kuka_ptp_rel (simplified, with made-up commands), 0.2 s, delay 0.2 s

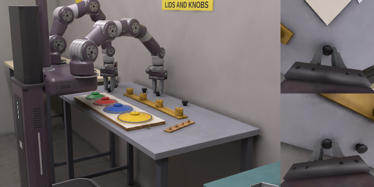R joints -16 57 18 55 0 49 -13, 569 -47 25, 0 0 -100, -49 87 0, 31. L joints 0 21 40 104 0 15 33, 379 189 25, 0 0 -100, -55 83 0, 31. Torso joints 623. Base. Camera -602 -1731 512, 51 82 -24, 85 -53 -1

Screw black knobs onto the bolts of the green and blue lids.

R: PTP_REL {A1 0.03, A2 -3.59, A3 -0.47, A4 1.76, A5 -0.01, A6 2.31, A7 -0.04}
R: GRIP(21.4)
L: PTP_REL {A1 -0.02, A2 -4.27, A3 -1.99, A4 2.40, A5 0.02, A6 3.85, A7 0.00}
L: GRIP(21.4)
